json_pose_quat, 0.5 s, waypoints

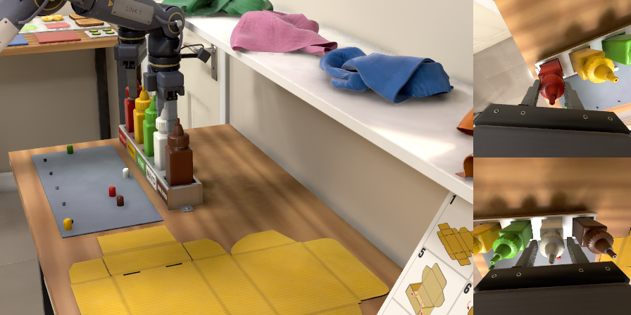R 590 -59 151, 0 0 -100, 3 -100 0, 56. L 588 205 153, 0 -1 -100, -45 -90 0, 44. Base. Camera 160 -1517 678, 35 86 -37, 93 -38 0
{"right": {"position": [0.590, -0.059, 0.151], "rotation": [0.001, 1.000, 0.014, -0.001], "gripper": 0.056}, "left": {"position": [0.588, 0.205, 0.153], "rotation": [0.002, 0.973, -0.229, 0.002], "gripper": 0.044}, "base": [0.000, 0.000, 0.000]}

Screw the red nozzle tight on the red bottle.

{"right": {"position": [0.589, -0.059, 0.151], "rotation": [-0.001, 0.818, 0.576, -0.003]}, "left": {"position": [0.587, 0.206, 0.151], "rotation": [0.002, 0.676, -0.737, 0.000], "gripper": 0.038}}
